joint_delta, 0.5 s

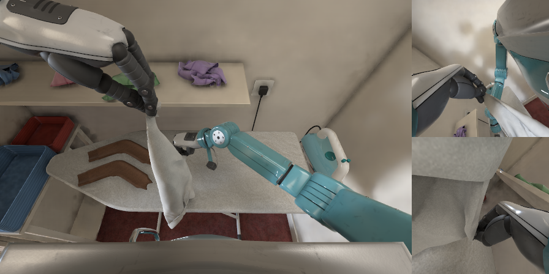R joints 34 6 -55 72 57 -43 -35, 437 90 998, 8 23 -97, 32 91 25, 0, tips 15 38 123, 21 48 125, 6 40 121. L joints 71 48 -33 135 111 -74 0, 262 86 1413, 2 -29 -96, -5 95 -29, 0, tips 15 -54 122, 21 -60 125, 5 -39 120. Torso joints 539. Base. Head 0 54. Camera 90 0 1586, 58 0 -81, 0 -100 0

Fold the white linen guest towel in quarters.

Rt504528486i497479489m499498498 Lt504477487i498520491m500502499 B500500500
